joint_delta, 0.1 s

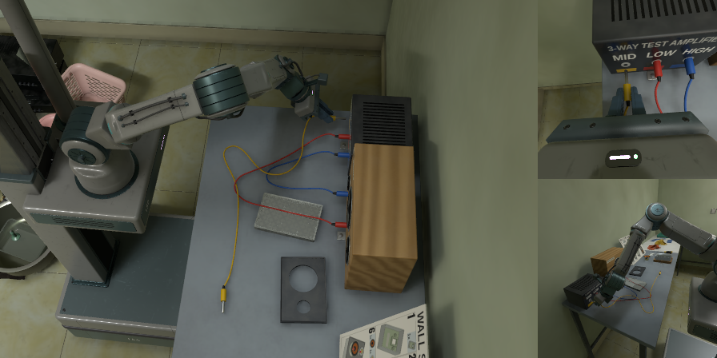R joints 3 56 48 107 -111 50 -67, 614 268 855, 62 1 -78, 3 -100 0, 13. Torso joints 518. Camera 602 -754 2252, -8 50 -86, 99 11 -3

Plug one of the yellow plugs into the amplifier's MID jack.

R501508500478506496479487
